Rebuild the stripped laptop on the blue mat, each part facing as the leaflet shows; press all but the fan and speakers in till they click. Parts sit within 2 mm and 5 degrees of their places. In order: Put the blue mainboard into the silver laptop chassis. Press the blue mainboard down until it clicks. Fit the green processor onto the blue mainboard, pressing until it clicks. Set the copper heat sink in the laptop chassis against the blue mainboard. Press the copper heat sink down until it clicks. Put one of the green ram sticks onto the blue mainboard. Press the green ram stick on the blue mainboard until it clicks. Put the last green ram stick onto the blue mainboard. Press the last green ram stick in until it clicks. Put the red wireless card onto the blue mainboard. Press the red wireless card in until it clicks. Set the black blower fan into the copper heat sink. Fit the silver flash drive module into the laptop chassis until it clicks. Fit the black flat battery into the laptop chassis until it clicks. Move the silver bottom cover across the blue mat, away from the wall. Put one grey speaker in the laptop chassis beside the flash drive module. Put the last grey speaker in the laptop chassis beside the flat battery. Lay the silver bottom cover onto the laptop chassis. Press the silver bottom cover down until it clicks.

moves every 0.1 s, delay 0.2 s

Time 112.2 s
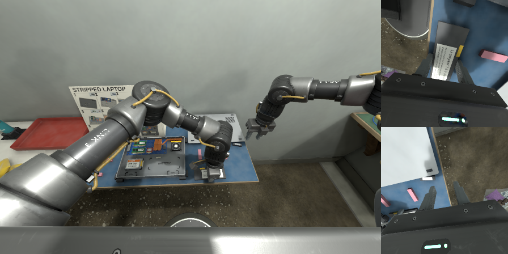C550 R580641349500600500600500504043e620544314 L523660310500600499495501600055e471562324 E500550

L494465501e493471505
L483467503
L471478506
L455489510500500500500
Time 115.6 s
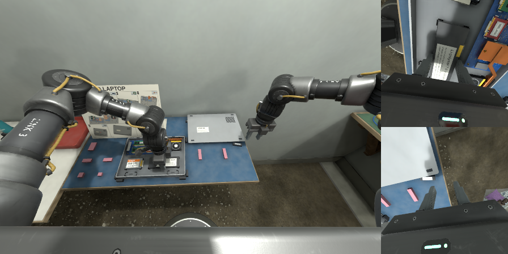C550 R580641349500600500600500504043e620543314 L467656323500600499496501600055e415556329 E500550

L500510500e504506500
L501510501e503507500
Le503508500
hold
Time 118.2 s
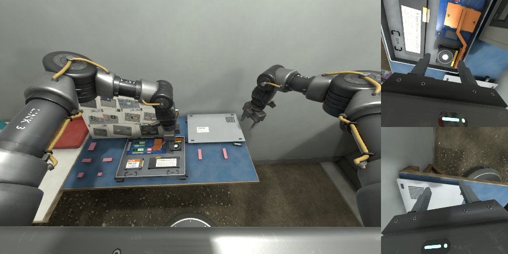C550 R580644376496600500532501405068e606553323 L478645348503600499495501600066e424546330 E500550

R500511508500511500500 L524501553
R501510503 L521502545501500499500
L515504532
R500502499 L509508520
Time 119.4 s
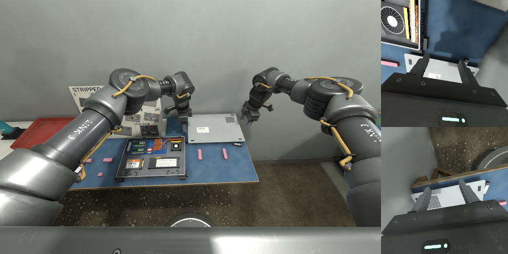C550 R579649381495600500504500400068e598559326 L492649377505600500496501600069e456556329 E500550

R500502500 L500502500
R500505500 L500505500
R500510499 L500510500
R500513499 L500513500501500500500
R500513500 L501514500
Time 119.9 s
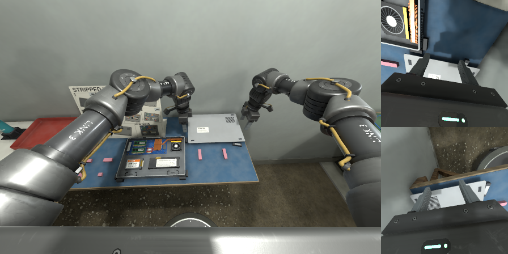C550 R580650381495600500505500400068e598559326 L492650377505600500496500600069e456556329 E500550

R500511500 L501512500
R499507500 L501507500
R499504500
R497501500 L503501499
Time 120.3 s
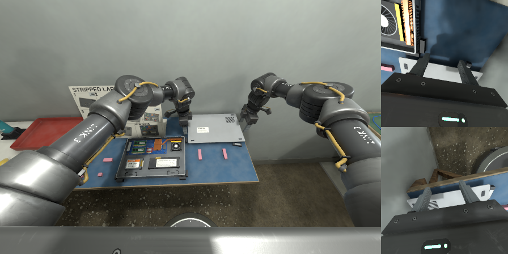C550 R580655381495600500504500400068e596562326 L492655377505600501496500600069e457560328 E500550

R495500499 L505500500
R492499499 L507500500
R492499500 L507499500
R493499500 L507500500
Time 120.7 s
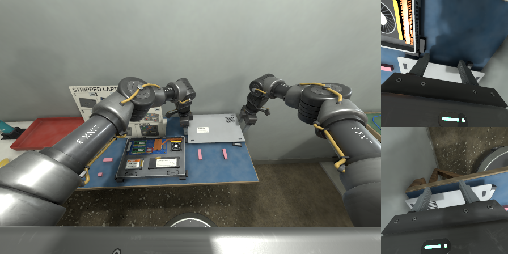C550 R578656381495600500505500400068e596563326 L493656377505600501495500600069e459561328 E500550

R491499500 L508500500
hold
hold
R491497500 L508497499
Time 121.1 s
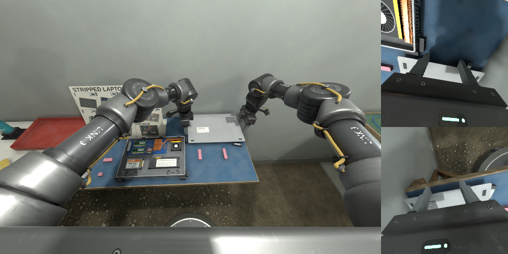C550 R578656381497600500504500400068e595563327 L493656378503600500496500600069e461562327 E500550

R491492500 L508493499
R492485500 L509485500
R492480499 L509480498
R492481494 L509481493
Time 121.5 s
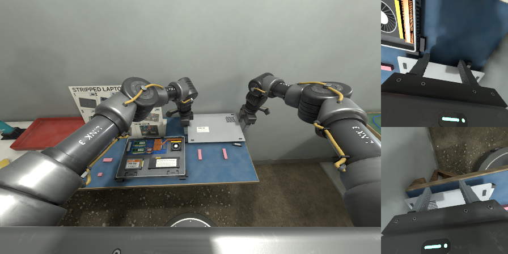C550 R578654381497600500504500400068e595562326 L493654377503600500496500600069e461561327 E500550

R493485487501499503500 L510485486501500497500
R495491476 L512491476e475483506
R496496466e539496481 L513495466502500497500
R497498457501499503500 L514497456
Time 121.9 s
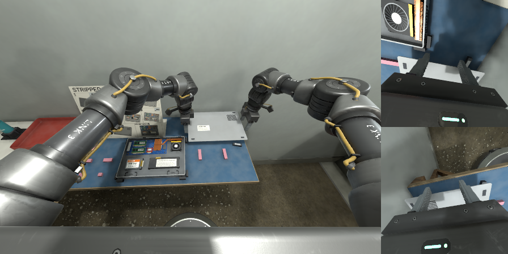C550 R579648378498600501504501400068e601558325 L494648374503600501495499600069e457555329 E500550

R498498454502499503500 L515497452
R499499452 L515498451501500497500
R499499452 L515499451501500497500
R499499451501499503500 L516499451
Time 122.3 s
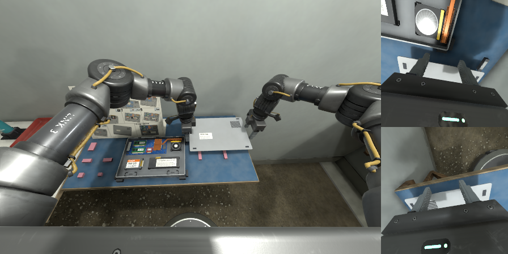C550 R581647361498600503504503400068e616557317 L496647358502600504495496600069e446551331 E500550

R499499451 L515498451501500497500e498501501
R498499452501499503500 L515498450e503500500
R499499452501499504500 L515498450501500497500
R499499451501499504500e523501474 L515498451
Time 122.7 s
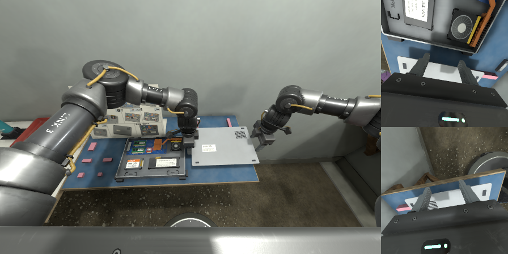C550 R584647342498600505504505400068e629558307 L499647339502600506495495600069e443551331 E500550

R499500452e521500475 L515498451501501497500
R499500452501499503500e518501476 L515499452
R498500455501499503500e517502477 L514499454501500497500
R497500463501499503500 L514500462
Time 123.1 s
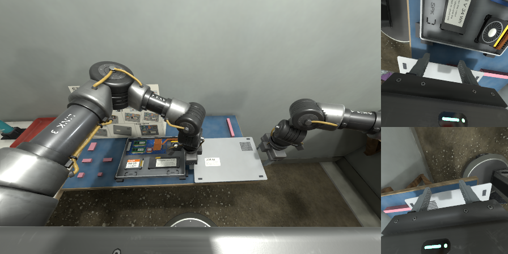C550 R586647324497600506504506400068e639558297 L501647320502600507495493600069e447552330 E500550

R496502472501499503500 L512501471501501496500
R494506483 L511506483501501496500
R493511492501499503500 L509511491
R492516498 L508515497501500497500
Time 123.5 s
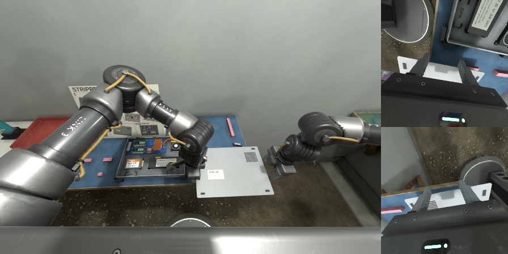C550 R588648311497600508504509400068e644559290 L503648307502600509495491599069e455554329 E500550

R492519500 L508517499
R492518499 L508517499
R492516499 L508516499
R492512499 L508512499
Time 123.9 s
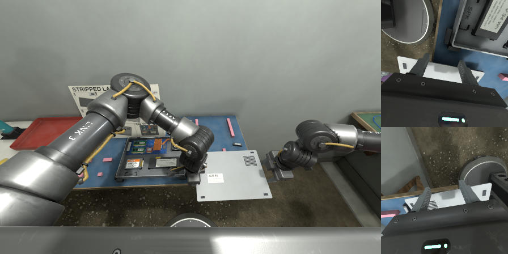C550 R589654309497600509505509401068e645563288 L504655306502600510495490599069e457559328 E500550

R492509500 L508509500
R492506500 L508505499
R492504500 L509503499
hold
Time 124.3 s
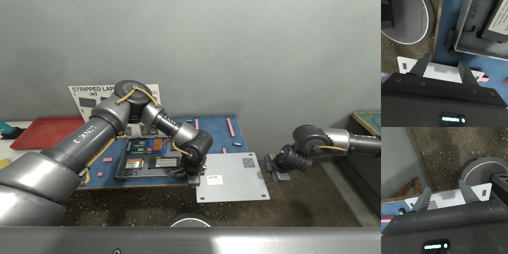C550 R589659309497600509504509401068e645566288 L504659306502599510495490599069e457564328 E500550

hold
hold
R495500500 L505503499
R499500500 L501502499
R502500500 L498502499
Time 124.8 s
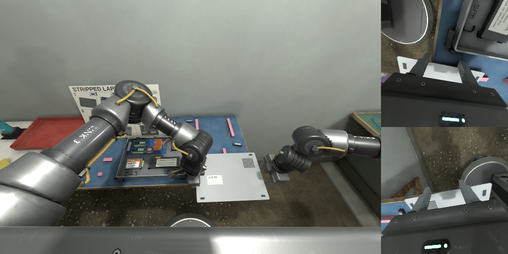C550 R589660310497599510504510401068e645567288 L504659306502599510495490599069e457564328 E500550

R505498500 L495500499
R504491499498500500500 L494494499
R499482499497500499496 L497486500e498486502
R494467499495500498500e493478517 L498474501e498475503
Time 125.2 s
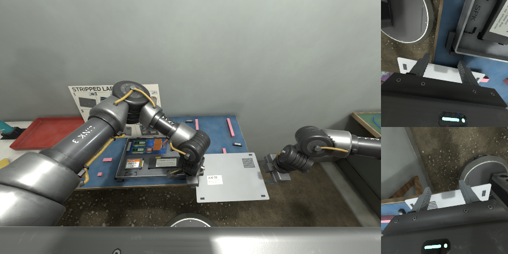C550 R589660309495599509505509401068e646566285 L503660305504599510495490599069e454564328 E500550

R493458498494500497494e489465524 L496467503500500500496e495467503
R494460498495500496500e488462523 L488468509499499500500e488461504
R496471498496500497500e489469518 L478477517498499501489e477464504
R497485499497500498500 L466487528498497501500
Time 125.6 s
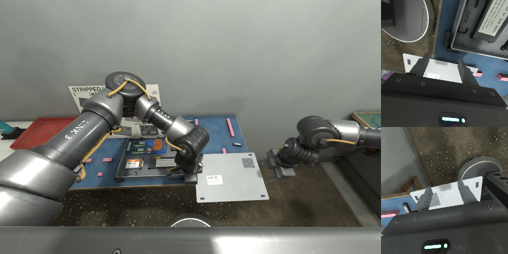C550 R588649309497600504505504400062e644559290 L501651306505599510495490599069e453556329 E500550

L458495536498497501492
L452499542497496500500
L450501542497496501492
L449500542498496501500e445494494
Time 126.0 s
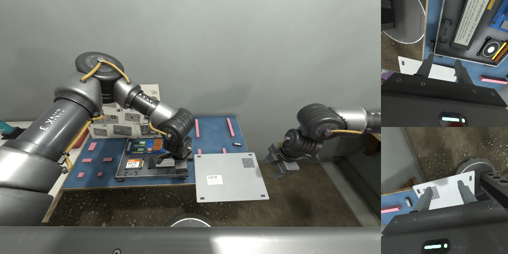C550 R587641309500600500505500400062e641550295 L490645316503600508492492599050e439546331 E500550

L450500542498496501492e452492492
L450499542498496501500
L451500541497496501494
L453500539498496501500
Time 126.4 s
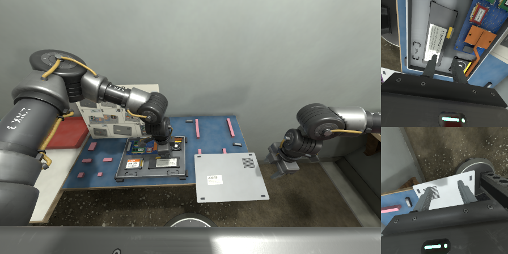C550 R587641309500600500505500400062e641550295 L470645332502600504487496599034e416544329 E500550

L459500535498497501500
L470500525499498501500
L482499516
L492500507500499501500
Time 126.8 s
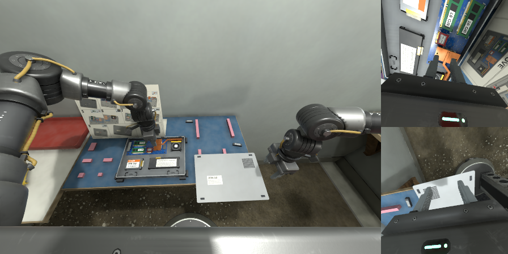C550 R587642309500600500505500400062e641551295 L451645347501600501482500598028e404544325 E500550

L497500503500499501497
hold
hold
hold
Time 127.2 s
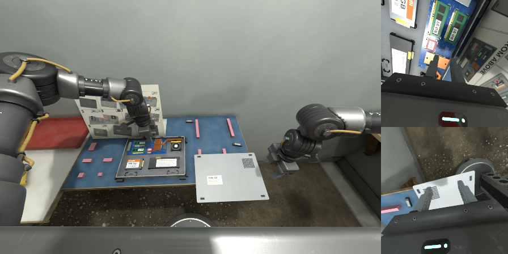C550 R587642309500600500505500400062e641551295 L446645352500600500481500598028e402544325 E500550

hold
hold
B500500496
B500500483
B500500465
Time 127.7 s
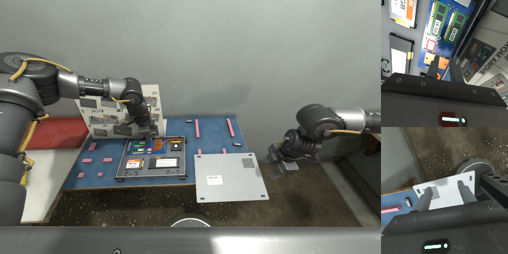C550 R587642309500600500505500400062e641551295 L446645352500600500480500598025e402544325 E500550

R502500499 L503499500 B500500448
B500500437
R503500498 B500500432
B500500433
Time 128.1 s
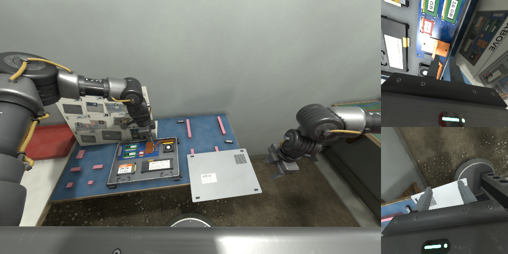C550 R587641309500600500505500400062e640551298 L447645352500600500480500598025e400544322 E500550

B500500440
B500500452
B500500468
R498500501
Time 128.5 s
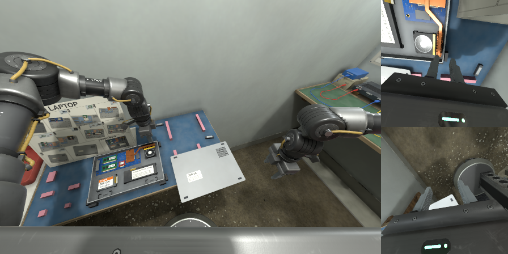C550 R587641308500600500505500400062e640551297 L447645352500600500480500598025e400544323 E500550

L497500499
hold
hold
R500500500 L501500500
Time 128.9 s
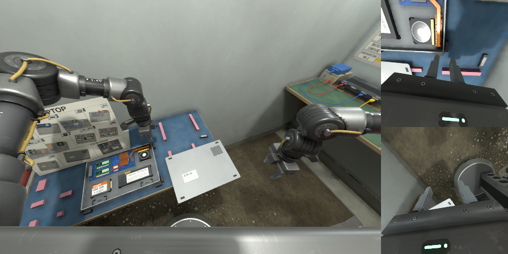C550 R587642309500600500505500400062e641551295 L446645352500600500480500598025e402544325 E500550

hold
hold
hold
L499500501
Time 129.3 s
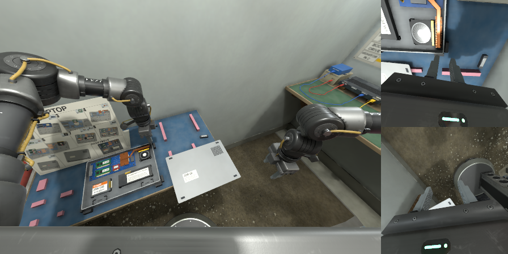C550 R587642309500600500505500400062e641551295 L446645352500600500480500598025e402544325 E500550

L499500506
L500500513500500501500
L499500526499500502500
L497500538499500503500
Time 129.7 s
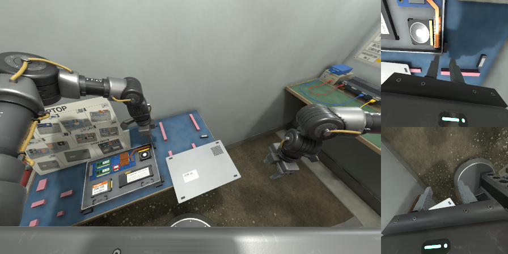C550 R587641309500600500505500400062e641551295 L446645353500600500480500598025e402544325 E500550

L496500550499500504500
L496500556500500505500
L497500553500500505500
L498501546500500504500
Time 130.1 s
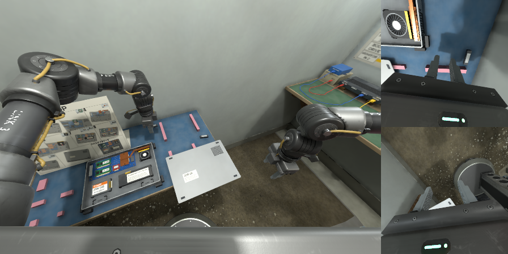C550 R587641309500600500505500400062e641551295 L445645369496600498480501598025e412545328 E500550

L499507532
L499513519501500502500
L498517509
L497519507
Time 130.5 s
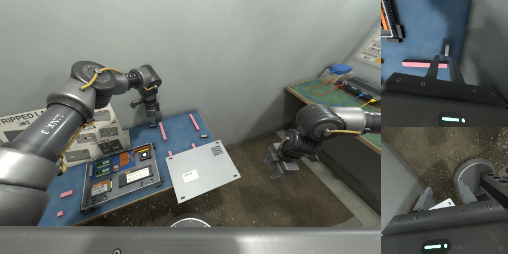C550 R587642309500600500505500400062e640551295 L444646385491600498480500598025e432552332 E500550

hold
L496511503
hold
hold
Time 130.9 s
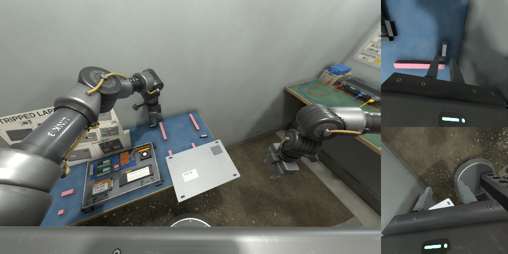C550 R587641309500600500505500400062e640551297 L444649388489599504479494598025e434556333 E500550

L495509500
L495509498492499498506
L495509494493493497500
L495509487495483495522
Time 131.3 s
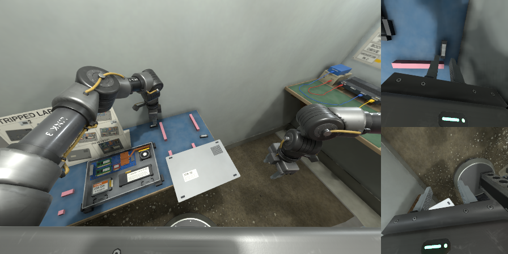C550 R587641309500600500505500400062e641551297 L445649388489599505478492597025e433556333 E500550

L495508478497471493500
L499501477501462492509
L499497481502458494500
L499499491502457496500
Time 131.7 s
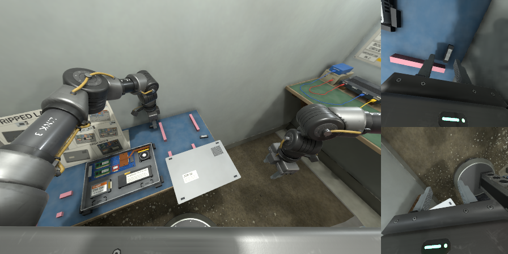C551 R587642308500600499505499400062e641550294 L444652381494600501451496587054e426556329 E500550

L498502502501456497500
L496504508501454498500
L495504510500453498500
L495502508500454499500e510504500
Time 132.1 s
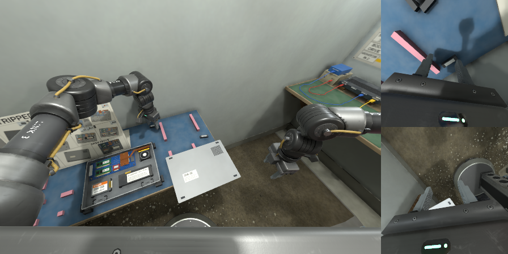C550 R587641309500600500505500400062e641551295 L443652379498600503410497544054e416560329 E500550

L496501507501457499500e508501501
L497501506501466500500
L498502505501476499500
L499501503500487499500
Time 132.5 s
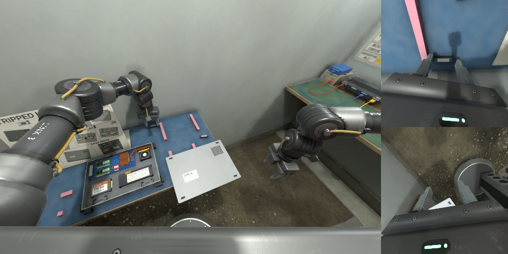C550 R587642309500600500505500400062e641551295 L441653383498600502401499484054e419563329 E500550

L498500501500495500500
hold
L500500499
L501500500500500500500
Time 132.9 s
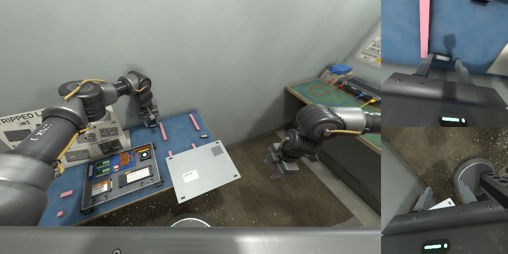C550 R587642309500600500505500400062e641551295 L441654383498600502405499468054e421564329 E500550

hold
hold
L501504500504499501500
L502507500507499502500
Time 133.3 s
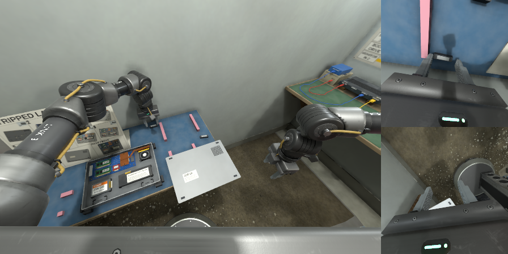C550 R587642309500600500505500400062e641551295 L441654384498600502405499468054e421564329 E500550

L501510500506499501500
L501510501
L500509501
L501507501
